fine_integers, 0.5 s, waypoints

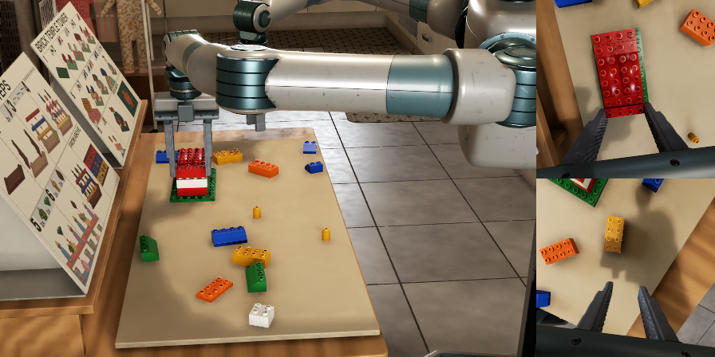R 589 -268 83, -1 0 -100, 54 -84 -1, 43. L 679 24 80, 0 0 -100, -98 -19 0, 62. Base. Camera 289 1445 711, 14 -90 -41, -99 -15 -2
58858,-26797,8257,-30109,-8837,121,4349,67930,2370,7969,-24224,19957,-35,6233,0,0,0

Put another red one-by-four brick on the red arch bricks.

58883,-26776,8247,-30105,-8837,121,4349,67911,2402,6505,-24237,19846,-9,4733,-4,-6,1
